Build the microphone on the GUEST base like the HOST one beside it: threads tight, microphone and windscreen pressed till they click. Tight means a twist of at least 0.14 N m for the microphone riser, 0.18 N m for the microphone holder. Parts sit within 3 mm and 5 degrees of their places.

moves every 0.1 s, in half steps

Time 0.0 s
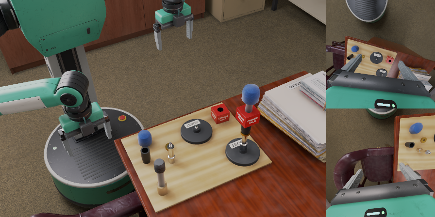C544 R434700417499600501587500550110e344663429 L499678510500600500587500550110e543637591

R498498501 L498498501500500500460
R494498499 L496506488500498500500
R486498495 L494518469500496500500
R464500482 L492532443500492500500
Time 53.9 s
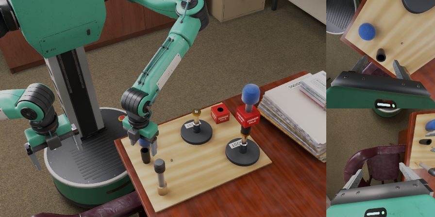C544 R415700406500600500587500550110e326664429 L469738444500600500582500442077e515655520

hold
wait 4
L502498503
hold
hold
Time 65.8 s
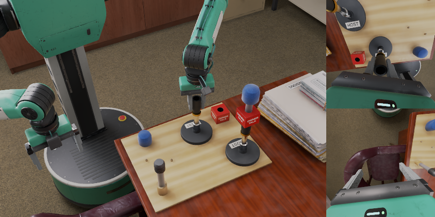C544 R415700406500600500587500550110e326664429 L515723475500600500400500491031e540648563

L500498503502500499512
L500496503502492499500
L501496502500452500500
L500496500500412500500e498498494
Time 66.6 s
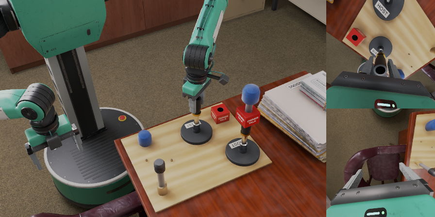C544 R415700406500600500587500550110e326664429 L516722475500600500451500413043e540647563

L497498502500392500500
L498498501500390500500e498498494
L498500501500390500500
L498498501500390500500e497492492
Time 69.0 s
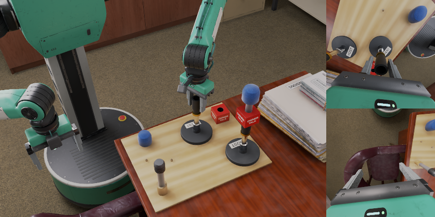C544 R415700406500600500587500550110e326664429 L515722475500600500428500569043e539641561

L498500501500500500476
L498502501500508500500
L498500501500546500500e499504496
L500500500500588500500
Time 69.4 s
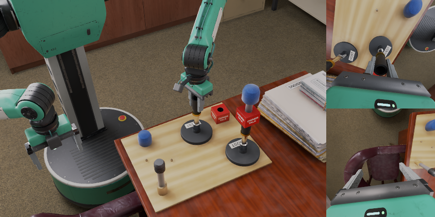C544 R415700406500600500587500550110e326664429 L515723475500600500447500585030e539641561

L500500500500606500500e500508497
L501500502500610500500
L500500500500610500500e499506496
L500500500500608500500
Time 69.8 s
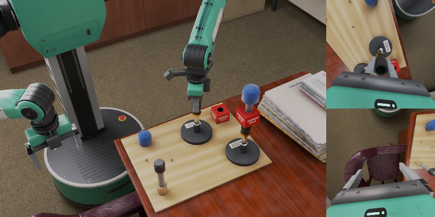C544 R415700406500600500587500550110e326664429 L515723475500600500526500596030e539642562

L500500500500610500500
L500500500501610502500e498506491
L500500500500610500500
L500500500500612500500
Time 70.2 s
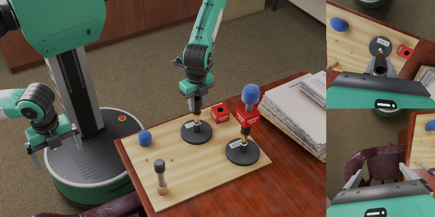C544 R415700406500600500587500550110e326664429 L515723475500600500590500544030e539644562

L500500500502610499500e499506496
L500500500502608499500
L500500500502610499500e497502490
L500500500502610499500
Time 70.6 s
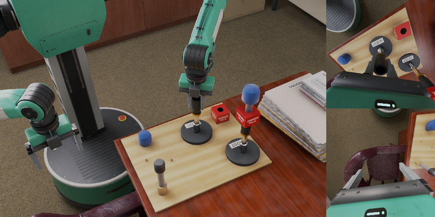C544 R415700406500600500587500550110e326664429 L515723475500600500596500474030e540645563

L500498500502610499500
L500498500502610499500e499506496
L500498500502610499500
L500498500502610499500e497504490
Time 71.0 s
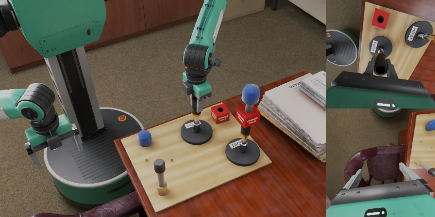C544 R415700406500600500587500550110e326664429 L515723475500600500535500406030e540646563

L500498500502610499500
L500498500502610499500e499504496
L498498501500608500500
L498498501500610500500e499504496
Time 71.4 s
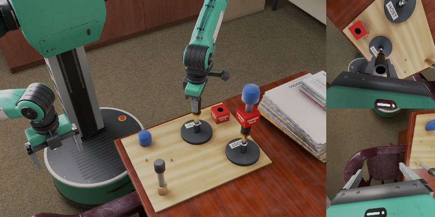C544 R415700406500600500587500550110e326664429 L515723475500600500454500411030e540647563

L498498501500610500500
L498498501500610500500e498500494
L498498501500610500500
L498498501500602500500
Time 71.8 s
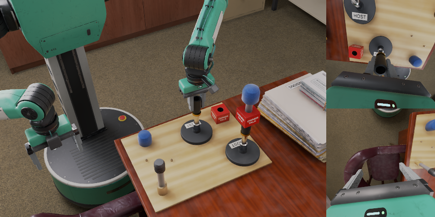C544 R415700406500600500587500550110e326664429 L515723475500600500404500474030e540648563

L498498501500562500500
L498498501500522500500
hold
hold
L500498503500500500512
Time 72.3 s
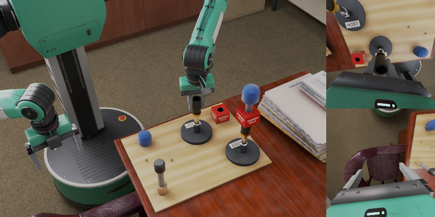C544 R415700406500600500587500550110e326664429 L515723475500600500400500492030e540648563

hold
hold
L498498501
L498498501500492500500
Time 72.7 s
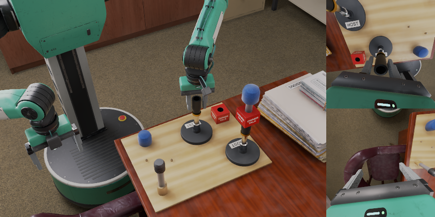C544 R415700406500600500587500550110e326664429 L515723475500600500400500492042e540648563

L498498501499454498500e498496494
L498498501499412498500
L498496501500394500500e498496494
L501498502500390500500
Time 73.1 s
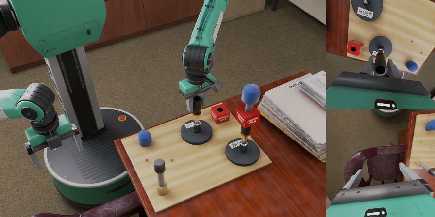C544 R415700406500600500587500550110e326664429 L515723475500600500414500450042e540648563

L500498500500390500500e498496494
L498498501500392500500
L497498502499392498500e497492492
L497500502500390500500
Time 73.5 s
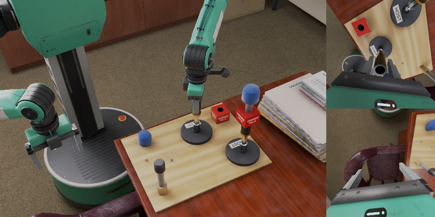C544 R415700406500600500587500550110e326664429 L516723475500600500490500401042e540646563

L498496501500390500500
L500496500502390499500e498496494
L498498501502392499500
L498498501499390498500e498496494
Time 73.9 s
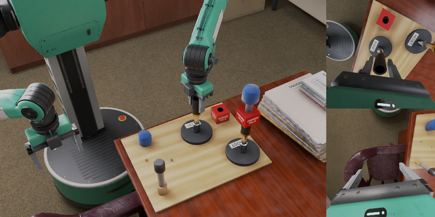C544 R415700406500600500587500550110e326664429 L516723475500600501559500419042e540645562

L500500503499390498500
L500498503500392500500e497494492
L498498501500390500500
L497496500500390500500
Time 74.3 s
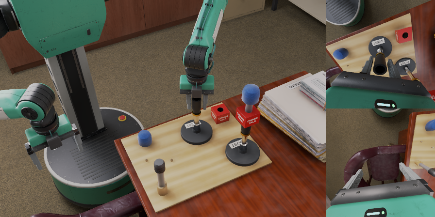C544 R415700406500600500587500550110e326664429 L516723475500600501600500500042e539644562

L497498502500390500500e498498494
L500498503499392498500
L498498501499392498500e497492492
L498498501500390500500
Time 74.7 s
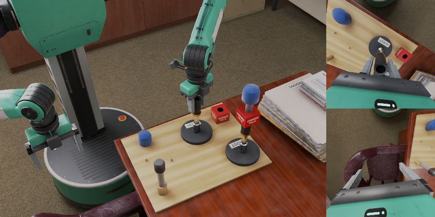C544 R415700406500600500587500550110e326664429 L516723475500600500567499574042e539643562

L498498501500390500500
L500500503499392498500e497494492
L500498503499390498500
L498496501500390500500
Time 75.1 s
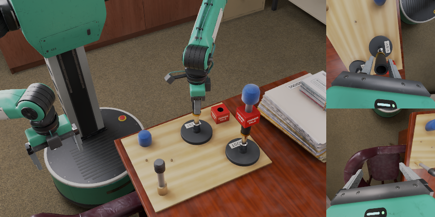C544 R415700406500600500587500550110e326664429 L516723475501600501490499599042e539642561

L498498501498390501500e497496492
L498498501499398498500
L498496501499436498500
hold
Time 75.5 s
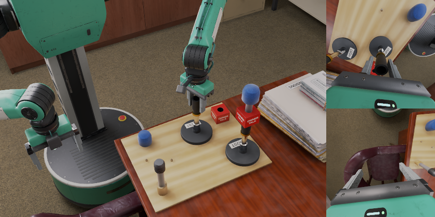C544 R415700406500600500587500550110e326664429 L516723475500600500431500572042e539640561

hold
hold
L498500501500500500476
L498502501500508500500
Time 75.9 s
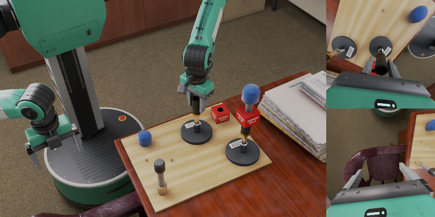C544 R415700406500600500587500550110e326664429 L515723475500600500429500570032e539641561

L500500503500546500500
L501500502500588500500e499504496
L501500502501606502500
L501500502500610500500
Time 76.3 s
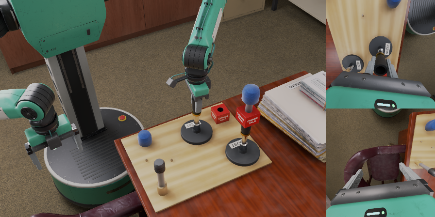C544 R415700406500600500587500550110e326664429 L515723475500600500475500597031e539642562

L501500502500612500500e500508497
L500500500503612500500
L500500500502610499500
L501500502500610500500e499506496
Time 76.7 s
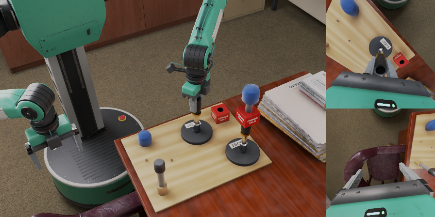C544 R415700406500600500587500550110e326664429 L515723475500600500555500583031e539644562

L500500500502610499500
L500500500502610499500
L500500500502610499500e498508491
L500500500502610499500
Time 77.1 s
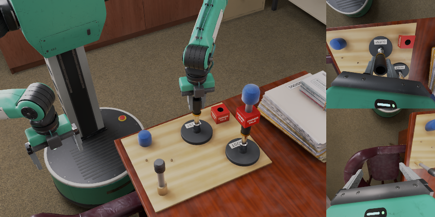C544 R415700406500600500587500550110e326664429 L515723475500600500600500505031e540645562

L500498500502610499500e497502490
L500498500502610499500
L500498500502610499500
L498498501500610500500e497504490
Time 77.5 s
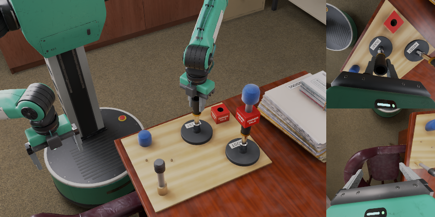C544 R415700406500600500587500550110e326664429 L516723475500600500570500429031e540646563

L498498501500610500500
L497498500502610499500
L498498501500608500500e499504496
L498498501500610500500
